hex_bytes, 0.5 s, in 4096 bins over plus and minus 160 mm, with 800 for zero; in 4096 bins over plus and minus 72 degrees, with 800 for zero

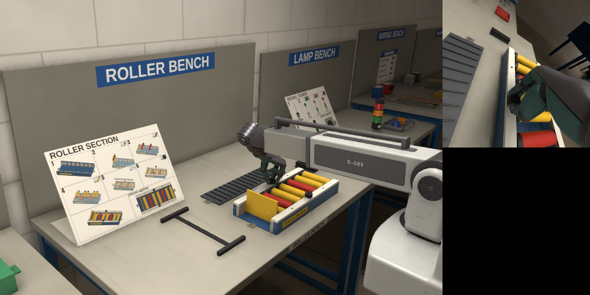R 197 635 1340, 0 100 1, 92 0 40, 15, tips 10 30 121, 25 58 122, 4 61 123, -8 28 64, -17 31 57. Base. Camera 704, 0 35 94, 100 -1 0

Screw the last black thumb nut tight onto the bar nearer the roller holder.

7EF804801800806951FFF8117FD7F77FB7F07FA8037E57E8800800800800800800800800800
